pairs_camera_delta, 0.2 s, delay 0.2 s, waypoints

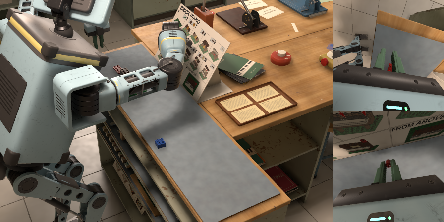R 20 -184 2006, 1 77 64, 47 56 -68, 14. L -328 -318 2136, 0 78 63, 87 -31 38, 18. Base. Camera 1993, 0 -78 -63

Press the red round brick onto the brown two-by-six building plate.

R: position x=-31 y=-24 z=-22 rotation rx=-0.7 ry=-0.1 rz=+0.1 grip=-14 | L: position x=+0 y=+0 z=+0 rotation rx=-0.2 ry=+0.0 rz=+0.0 | base forward=+0 left=+0 turn_left=+0.0
